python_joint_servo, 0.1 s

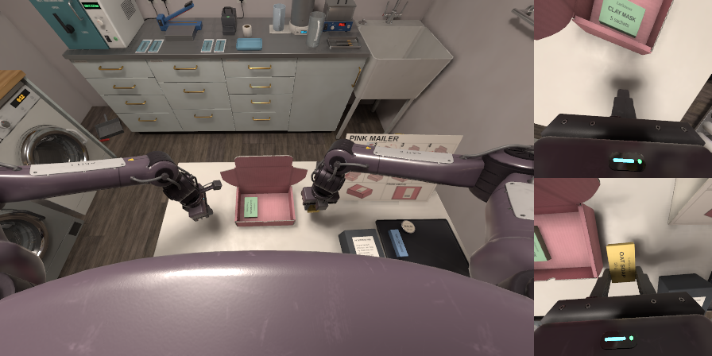R joints 69 45 -101 106 -69 -21 145, 382 -172 121, -1 0 -100, 6 -100 0, 43. L joints 74 58 -112 111 -52 -15 64, 364 215 112, 0 -14 -99, -96 -29 4, 0. Torso joints 891. Base. Head 0 60. Camera 123 0 785, 50 0 -87, 0 -100 0
right.servo_j([1.201, 0.781, -1.763, 1.848, -1.197, -0.372, 2.533])
right.gripper.move(0.043)
left.servo_j([1.297, 1.012, -1.960, 1.934, -0.913, -0.261, 1.113])
left.gripper.move(0.000)
torso.move(0.891)
base.move(0.000, 0.000, 0.000)
head.move(0.001, 1.046)

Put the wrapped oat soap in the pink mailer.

right.servo_j([1.209, 0.614, -1.747, 1.748, -1.234, -0.363, 2.619])
right.gripper.move(0.041)
left.servo_j([1.298, 1.014, -1.960, 1.936, -0.914, -0.261, 1.113])
